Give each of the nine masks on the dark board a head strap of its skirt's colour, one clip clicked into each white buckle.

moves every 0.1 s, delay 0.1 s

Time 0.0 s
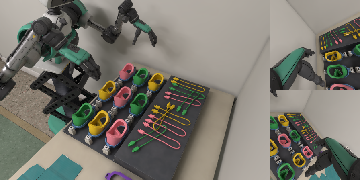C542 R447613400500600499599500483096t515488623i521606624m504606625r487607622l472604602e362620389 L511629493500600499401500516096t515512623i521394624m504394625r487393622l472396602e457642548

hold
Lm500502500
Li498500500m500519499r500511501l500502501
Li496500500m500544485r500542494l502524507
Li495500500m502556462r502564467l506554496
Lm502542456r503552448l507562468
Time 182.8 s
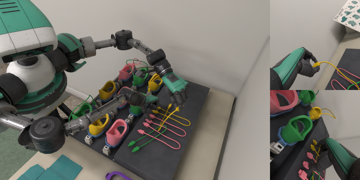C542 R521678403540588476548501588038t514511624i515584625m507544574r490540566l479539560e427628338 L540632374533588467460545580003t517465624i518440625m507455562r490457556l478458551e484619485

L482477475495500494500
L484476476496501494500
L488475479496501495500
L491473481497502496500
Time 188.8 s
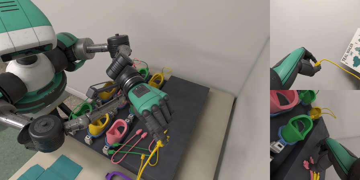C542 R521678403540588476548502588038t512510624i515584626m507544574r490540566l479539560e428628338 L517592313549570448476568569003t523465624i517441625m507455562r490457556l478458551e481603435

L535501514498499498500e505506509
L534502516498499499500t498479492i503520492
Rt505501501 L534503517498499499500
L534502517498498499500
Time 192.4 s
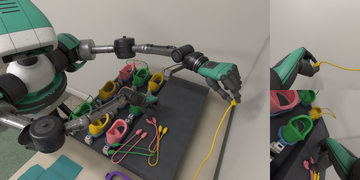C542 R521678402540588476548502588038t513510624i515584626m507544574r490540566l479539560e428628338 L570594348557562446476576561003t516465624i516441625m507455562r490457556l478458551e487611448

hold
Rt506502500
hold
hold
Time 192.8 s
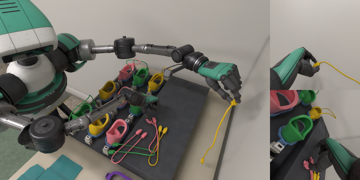C542 R521678402540588476548502588038t513510624i515584626m507544574r490540566l479539560e428628338 L570594348557562446476576561003t516465624i516441625m507455562r490457556l478458551e487611448

hold
hold
hold
Rt506502501
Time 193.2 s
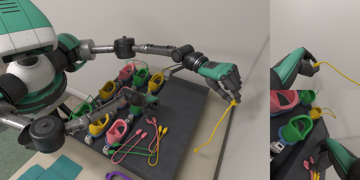C542 R521678402540588476548502588038t513511624i515584626m507544574r490540566l479539560e428628338 L570594348557562446476576561003t516465624i516441625m507455562r490457556l478458551e487611448

hold
hold
hold
hold
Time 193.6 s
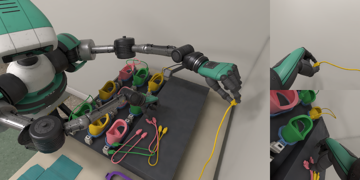C542 R521678402540588476548502588038t513511624i515584626m507544574r490540566l479539560e428628338 L570594348557562446476576561003t516465624i516441625m507455562r490457556l478458551e487611448

hold
hold
hold
hold
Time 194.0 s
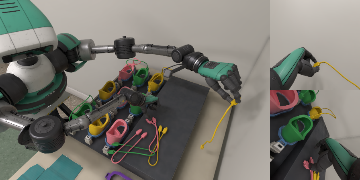C542 R521678402540588476548502588038t513511624i515584626m507544574r490540566l479539560e428628338 L570594348557562446476576561003t516465624i516441625m507455562r490457556l478458551e487611448

hold
hold
hold
hold
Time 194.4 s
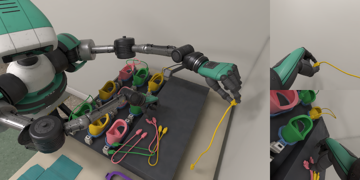C542 R521678402540588476548502588038t513511624i515584626m507544574r490540566l479539560e428628338 L570594348557562446476576561003t516465624i516441625m507455562r490457556l478458551e487611448

hold
hold
hold
hold
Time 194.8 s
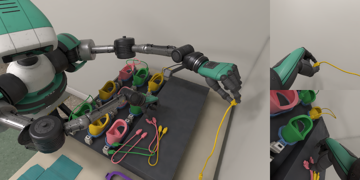C542 R521678402540588476548502588038t513511624i515584626m507544574r490540566l479539560e428628338 L570594348557562446476576561003t516465624i516441625m507455562r490457556l478458551e487611448

hold
Rt507501500
hold
hold
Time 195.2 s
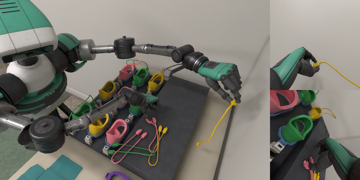C542 R521678402540588476548502588038t513511624i515584626m507544574r490540566l479539560e428628338 L570594348557562446476576561003t516465624i516441625m507455562r490457556l478458551e487611448

hold
L501500500
hold
hold
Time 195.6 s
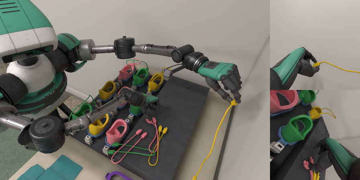C542 R521678402540588476548502588038t513510624i515584626m507544574r490540566l479539560e428628338 L570594348557562446476576561003t516465624i516441625m507455562r490457556l478458551e487611448

hold
hold
Rt507502501
hold
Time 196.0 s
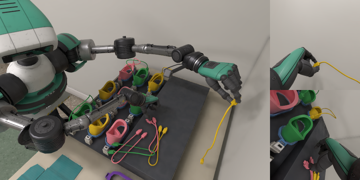C542 R521678402540588476548502588038t513510624i515584626m507544574r490540566l479539560e428628338 L570594348557562446476576561003t516465624i516441625m507455562r490457556l478458551e487611448

hold
hold
R500499499t504503500i499498499 L497498503501498502500t502481493i504520491
R499491497t502508500i499493500 L491496507502496504500t501484495i503518493
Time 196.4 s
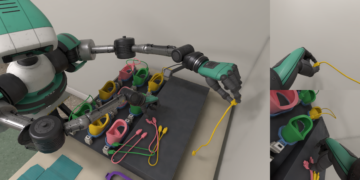C542 R521678402540588476548502588038t513511624i515583626m507544574r490540566l479539560e428627338 L570594348557562446476576561003t516465624i516441625m507455562r490457556l478458551e487611449

R498477496t502511500i500488500 L482491516503491507500t501486495i501516494e499482527
R496464494t499511500i500488500 L473487524503487510500t502487496i499514495
R495456494t500502500i501497500 L466483530503484513500t503487496i501513495
R494456493499501500500t500507499i501493499m500500498r500501498l500500498 L463484531503483515500t503487496i502512496
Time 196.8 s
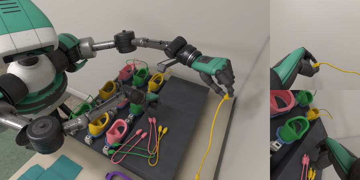C542 R520668400540589477548501588020t515522625i515571626m507544574r490540566l479539560e426622335 L563591355557569456461570559004t514467624i516441625m507455562r490457556l478458551e486604460

R497460488500505502500t500502500i500498500m499500500r500501500l501500500 L464483531503482515500t503488497i502511496
R498468483502510505500t500501500i500497500l501500500e497479495 L465484531502483515500e493480517
R500479474505519508500t500505499i500494499m500500499r500500499l500500499 L467485529501485515500
R501486468507526509500t500501500i500498500m500500501r500499500l499500500 L471487526501487513500t502488496
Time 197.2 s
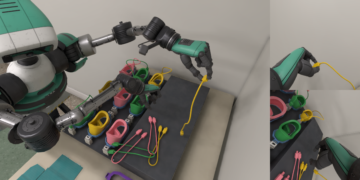C542 R518654395534590474556502583017t516524624i515569625m506543574r490541566l479539559e425615333 L548585368551581470435559549004t515467625i516441625m507455562r490457556l478458551e484598468

R502491464509531510500t499500500i499501500 L480491517501492509500i502510496
R502494462510532509500r500500501l500500501 L488498508501496506500
R502495461512533508500 L495505501t502489497i501510497
R502495460513533507500e493494489 L497510498
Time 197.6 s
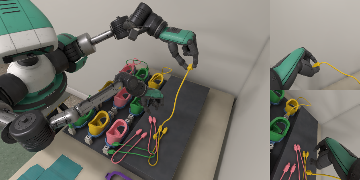C542 R518650381512597477585501552016t515525624i515569625m506543574r490540566l478539559e423612329 L541583375544586476425551542004t516467624i517441625m507455562r490457556l478458551e482595469

R501495460513533506500 L498515497
R500494461513533504500 L498517497
R500495461513533502500 L498517497
R500495460514533500500 L498515497499501500500
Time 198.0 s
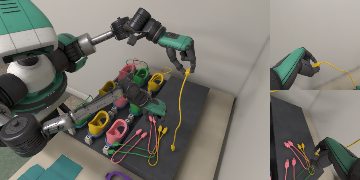C542 R518648366499600494600501509016t515525624i515569625m506543574r490540566l478539559e419611324 L540589373544587476424550542004t516467625i516440625m507455562r490457556l478458551e483598470

R499495460514533499500 L499510498
R498495460513533497500e487498483 L499504499
R497495462512532496500e485497483 L499501500
R498496464511531495500e485497485
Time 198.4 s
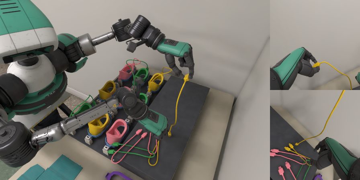C542 R518646350505599513594500465016t515525624i515569625m506543574r490540566l478539559e414611317 L540592373544586475425551542004t516467625i516441625m507455562r490457556l478458551e484599471

R499503472509525495500e489504488
R501510481506518496500e493507492
R502522491503510498500e498510496
R505528499500504499500
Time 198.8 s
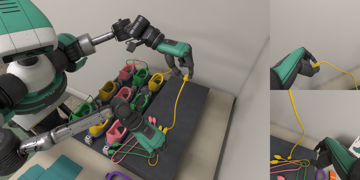C542 R518648340517596521578500438016t515525624i515569625m506543574r490540566l478539559e411613313 L540592373544586475425551542004t516467625i516441625m507455562r490457556l478458551e484600471

R505533503499501499500
R506534504498500499500
R505533504
R505531504
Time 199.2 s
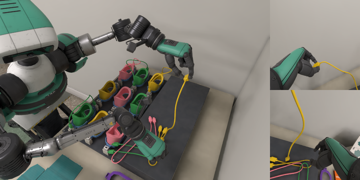C542 R520661341518596519577498436016t515525624i515569625m506543574r490540566l478539559e413619314 L540592373544586475425551542004t516467625i516441625m507455562r490457556l478458551e484599471

R503524503
R502516502e503504503
R501507500
hold
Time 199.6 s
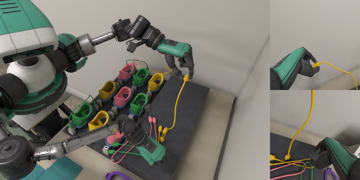C542 R522670342518596519577498437016t515525624i515569625m506543574r490540566l478539559e414621315 L540592373544586475425551542004t516467625i516441625m507455562r490457556l478458551e484599471

hold
hold
hold
hold
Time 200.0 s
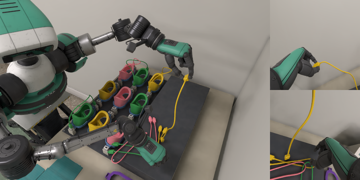C542 R522670342518596519577498437016t515525624i515569625m506543574r490540566l478539559e414622315 L540592373544586475425550542004t516467625i516441625m507455562r490457556l478458551e484599471

L499499501t500489496
L499498501
hold
hold
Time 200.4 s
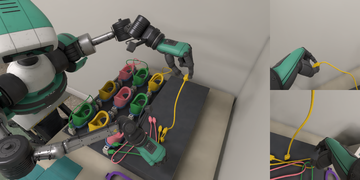C542 R522670342518596519577498437016t515525624i515569625m506543574r490540566l478539559e414622315 L540592373544586475425551542004t515466624i516440625m507455562r490457556l478458551e484599471

hold
R500501506501506500500
R500503513503512500500
R501506523507520500500
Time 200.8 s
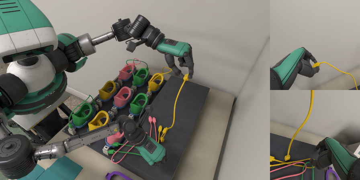C542 R522671344520596519572499431016t515525624i515569625m506543574r490540566l478539559e415622317 L540592373544586475425551542004t515466624i516440625m507455562r490457556l478458551e484599471

R501508530509527499500
R500509534510531499500
R500509535510531498500e520505530
R502508531509528497500
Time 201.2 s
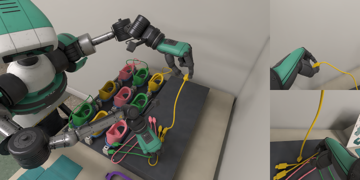C542 R523674356531592522541508409016t515525624i515569625m506543574r490540566l478539559e422624327 L540592373544586475425550542004t515466624i516440625m507455562r490457556l478458551e484599471

R504508528507524496500 Lt502490497i502511496
R508505519504516497500
R510504510502508499500
R510502503
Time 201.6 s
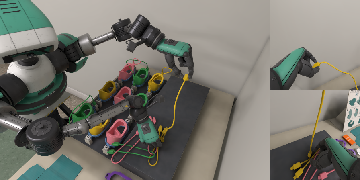C542 R526676365540589520518514403016t515525624i515569625m506543574r490540566l478539559e427626337 L540592373544586475425551542004t516467624i516441625m507455562r490457556l478458551e484599471

R508501501 L499500500
hold
R501500500
hold
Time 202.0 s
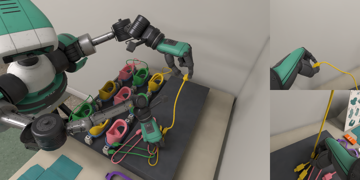C542 R528677365540589520518514403016t515525624i515569625m506543574r490540566l478539559e428627340 L540592373544586475425551542004t516467624i516441625m507455562r490457556l478458551e484599471

R500500500
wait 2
Rt500505500i500495500 Lt502488497
hold
Rt500505500i500495500
Rt500504500i500495500
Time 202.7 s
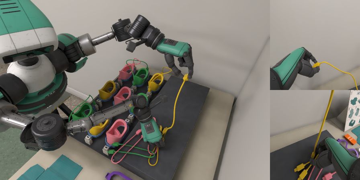C542 R528677365540589520518514403010t515529624i515565625m506543574r490540566l478539559e428627340 L540592373544586475425551542004t516467624i516441625m507455562r490457556l478458551e484599471

Rt500504500i500495500
Ri501495500
Rt500504500i501494500
Rt500502499i500497499
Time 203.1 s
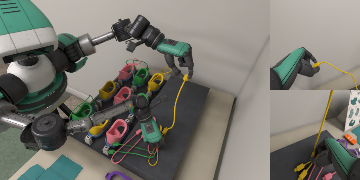C542 R528677365540589520518514403005t515532624i516561626m506543574r490540566l478539559e428627340 L540592373544586475425551542004t516467624i516441625m507455562r490457556l478458551e484599471

Rt501507498i501493498m500500498r500500499l501500499
Rt502512496i502489495m500500497r500500497l501500497
R499497500t501513496i502488496
R499492499t501514496i502488496m500500497r500500497
